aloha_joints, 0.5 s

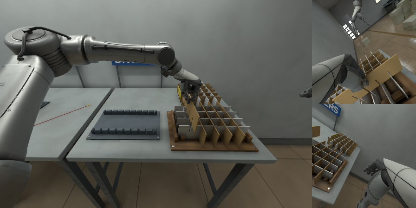R joints 11 106 19 123 97 -77 41, 503 -450 251, 0 0 -100, 100 0 0, 104, tips 9 -10 133, 25 112 135, 7 113 135, -11 113 131. L joints 107 48 -82 104 117 -42 -8, 592 -70 171, 2 -10 -99, -14 99 -10, 0, tips 18 -46 133, 18 -58 135, 7 -49 68, -11 -47 60. Torso joints 500. Base. Head 9 33. Camera 142 12 439, 82 13 -55, 15 -99 0
[1.868, 0.837, -1.435, 1.823, 2.050, -0.737, -0.134, 0.00, 0.018, -0.046, 0.133, 0.018, -0.058, 0.135, 0.007, -0.049, 0.068, -0.011, -0.047, 0.060, 0.200, 1.851, 0.330, 2.139, 1.687, -1.339, 0.714, 1.00, 0.009, -0.010, 0.133, 0.025, 0.112, 0.135, 0.007, 0.113, 0.135, -0.011, 0.113, 0.131, 0.500, 0.000, 0.000, 0.000, 0.153, 0.580]

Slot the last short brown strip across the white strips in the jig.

[1.832, 0.836, -1.479, 1.867, 1.988, -0.664, -0.111, 0.00, 0.022, -0.085, 0.110, 0.027, -0.017, 0.107, 0.007, -0.048, 0.068, -0.011, -0.046, 0.060, 0.200, 1.851, 0.330, 2.138, 1.687, -1.339, 0.714, 1.00, 0.009, -0.010, 0.133, 0.025, 0.112, 0.135, 0.007, 0.113, 0.135, -0.011, 0.113, 0.131, 0.500, 0.000, 0.000, 0.000, 0.153, 0.580]
